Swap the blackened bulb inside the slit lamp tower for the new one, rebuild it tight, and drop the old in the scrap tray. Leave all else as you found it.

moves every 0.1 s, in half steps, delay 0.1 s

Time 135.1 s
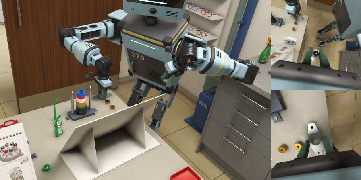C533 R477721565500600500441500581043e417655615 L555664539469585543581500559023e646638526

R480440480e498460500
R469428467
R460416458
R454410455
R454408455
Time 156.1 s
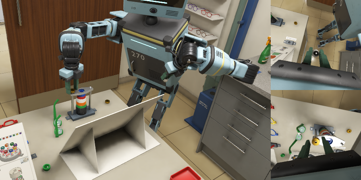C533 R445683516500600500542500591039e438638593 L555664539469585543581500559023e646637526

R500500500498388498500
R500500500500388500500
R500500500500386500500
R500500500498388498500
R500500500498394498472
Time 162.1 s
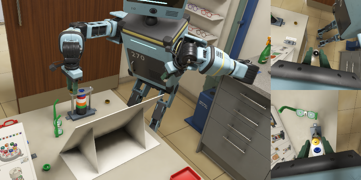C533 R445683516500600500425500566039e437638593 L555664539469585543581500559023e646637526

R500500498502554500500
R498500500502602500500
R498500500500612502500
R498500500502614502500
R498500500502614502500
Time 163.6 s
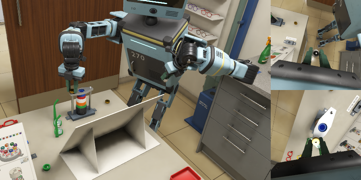C533 R445683516500600499595499469024e437638593 L555664539469585543581500559023e646637526

R500500502504614500500
R500500502504614502500e506490497
R500500502502612502500
R500500502502612502500
R500500502504612502500
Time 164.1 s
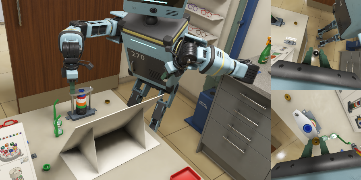C533 R445683516500600499518499402024e437636594 L555664539469585543581500559023e646637526

R500500500504612500500
R500500500502614500500
R500500500502612500500
R500500500504612500500
R500500500504584500500
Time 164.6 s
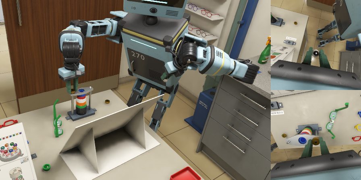C533 R445683516500600499423499436024e437636594 L555664539469585543581500559023e646637526

R500500500502538500500
hold
hold
R500500500500454500516
R500500500500406498500
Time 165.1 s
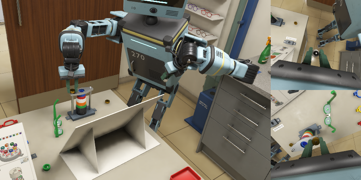C533 R445683516500600500415500448024e438635593 L555664539469585543581500559023e646637526

R500500500500388498500
R500500500498386498500
R500500500498386498500
R500500500498388500500
R500500500498388500500
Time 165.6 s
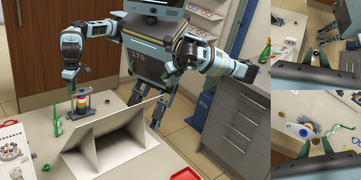C533 R445683516500600500493500400040e438636593 L555664539469585543581500559023e646637526

R500500500498386500500
R500500500500388498500
R500500500500388498500
R500500500498388498500
R500500500498386500500
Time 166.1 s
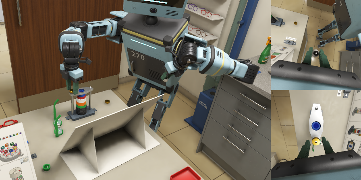C533 R445683516500600500589500455040e438637593 L555664539469585543581500559023e646637526

R500500500498386500500
R500500500500386498500
R500500500500388498500
R500500500498388498500
R500500500498386498500
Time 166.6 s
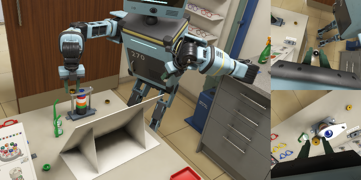C533 R445683516500600500588500548040e438638593 L555664539469585543581500559023e646637526

R500500500498386500500
R500500500498386500500
R500500500500388498500
R500500500500388498500
R500500500498386498500
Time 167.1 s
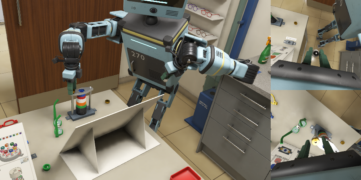C533 R445683516500600500490500599040e438639593 L555664539469585543581500559023e646637526

R500500500498386500500
R500500500498388500500
R500500500500394498472
R500500500500464500500
R500500500500552500500
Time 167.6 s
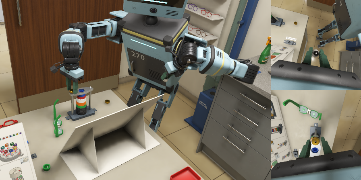C533 R445683516500600500417500557027e437639593 L555664539469585543581500559023e646637526

R498500500502600500500
R498500500502612500500e502492498
R498500500502614502500
R498500500502614502500
R498500500502612502500
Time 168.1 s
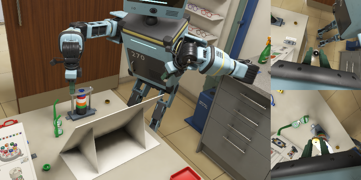C533 R446683516500600499497501600024e437638593 L555664539469585543581500559023e646637526

R498500502504612502500
R498500502504614502500
R500500502502612500500
R500500500502614500500
R500500500502614500500
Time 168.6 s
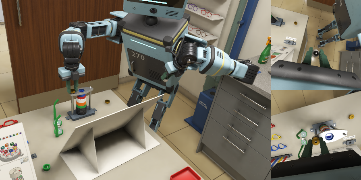C533 R445683516500600499586500551024e437638593 L555664539469585543581500559023e646637526

R500500502502612500500
R500500502502612500500
R500500502502614502500
R500500502502614502500
R500500502502614502500
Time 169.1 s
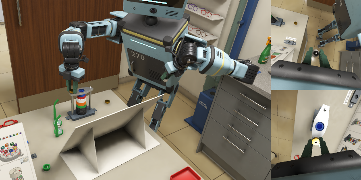C533 R445683516500600499580499440024e437637593 L555664539469585543581500559023e646637526

R500500502502614502500
R500500502502612500500
R500500502504612500500
R500500500504612500500
R500502500502614502500
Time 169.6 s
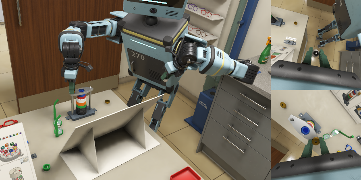C533 R445683516500600499487499401024e437637593 L555664539469585543581500559023e646637526

R500502500504614502500e506490499
R500502502504612500500
R500502500502612500500
R500500500502584500500
R500500500500540500500
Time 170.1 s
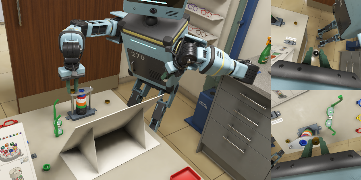C533 R445683516500600500412500452024e438635593 L555664539469585543581500559023e646637526

hold
hold
R500500500500492500516
R500500500500452498500
R500500500500410498500
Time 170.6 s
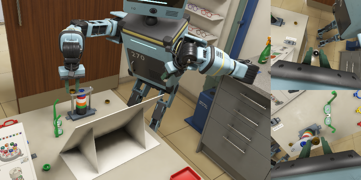C533 R445683516500600500415500447040e438635593 L555664539469585543581500559023e646637526

R500500500498390498500
R500500500498386500500
R498502500498386500500
R500500500500388500500
R500500500500386498500
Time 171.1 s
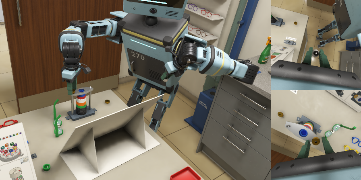C533 R445684516500600500493500400040e438636593 L555664539469585543581500559023e646637526

R500500500498386498500
R500500500498386500500
R500500500498386500500
R500500500500388498500
R500500500500388498500
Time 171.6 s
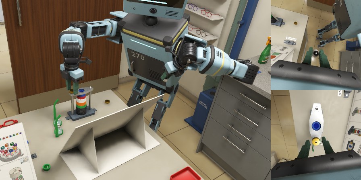C533 R445684516500600500584500446040e438637593 L555664539469585543581500559023e646637526

R500500500498386498500
R500500500498388498500
R500500500498386500500
R500500500498388500500
R500500500498386498500
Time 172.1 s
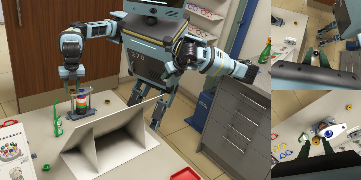C533 R445683516500600500582500557040e437638593 L555664539469585543581500559023e646637526

R500500500500388498500
R500500500500386500500
R500500500498388500500
R500500500498388498500
R500500500500388498500
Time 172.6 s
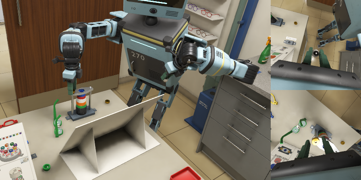C533 R445684516500600500501500600040e437639593 L555664539469585543581500559023e646637526

R500500500500386500500
R500500500498388500500
R500500500498392498472
R500500500500462498500
R500500500502554500500
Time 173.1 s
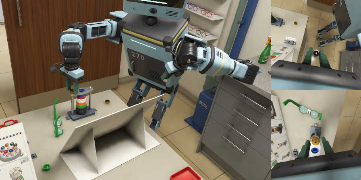C533 R445683516500600500417501556032e437639593 L555664539469585543581500559023e646637526

R498500500502602502500e502490500
R498500500502614502500
R498500500502612502500
R498500500502612502500
R498500500502612502500
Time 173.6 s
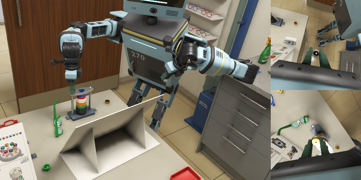C533 R446684516500600499497501600024e437638593 L555664539469585543581500559023e646637526

R498500502502614502500
R498500502502614500500
R498500502502614500500
R498500502502612500500
R500500502504614500500
